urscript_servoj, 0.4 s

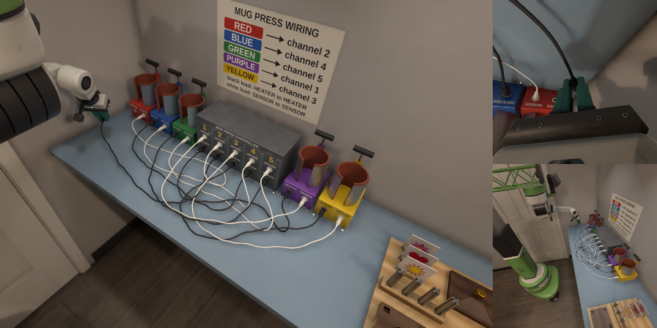R joints -94 72 103 69 -69 -48 -18, 710 491 77, 34 24 -91, -58 82 0, 14. Torso joints 528. Base. Camera 228 -443 736, 63 36 -69, 55 -83 8
servoj([-1.6483, 1.2483, 1.8055, 1.1958, -1.2096, -0.8292, -0.3080])
rq_move(218)
set_torso([0.528])
set_base([0.000, 0.000, 0.0000])

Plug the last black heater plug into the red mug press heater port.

servoj([-1.4948, 1.1613, 1.6619, 0.8812, -1.5251, -0.8541, 0.5324])
rq_move(255)
